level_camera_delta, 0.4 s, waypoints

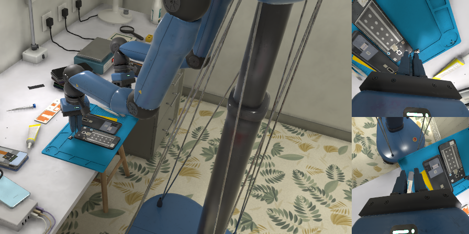R -80 920 1325, 22 88 -42, -52 -26 -81, 22. L -252 942 1159, 0 100 0, -91 0 -42, 12. Base. Camera 989, 8 59 80, 99 -13 0

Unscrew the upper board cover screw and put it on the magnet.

R500500500 L500501499500603500500 B500500500
